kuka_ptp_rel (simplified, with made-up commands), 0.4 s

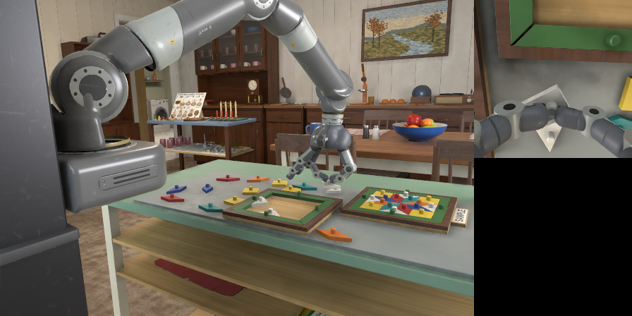R joints 21 56 13 73 -26 62 -120, 718 -140 65, 0 6 -100, -9 99 6, 4, tips 0 -16 158, 30 113 166, 0 11 160, -30 116 165. Torso joints 737. Base. Camera -268 -619 357, 75 64 -19, 64 -77 -4

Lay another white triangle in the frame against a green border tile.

PTP_REL {A1 0.05, A2 -0.75, A3 0.06, A4 0.10, A5 -0.10, A6 0.76, A7 -0.28}
GRIP(0.0)
SET_thumb({thumb_x 0.0, thumb_y 1.2, thumb_z -1.0})
SET_index({index_x 0.0, index_y -10.2, index_z 5.8})
SET_middle({middle_x 0.0, middle_y -1.0, middle_z -0.8})
SET_ring({ring_x 0.0, ring_y -3.7, ring_z 2.4})
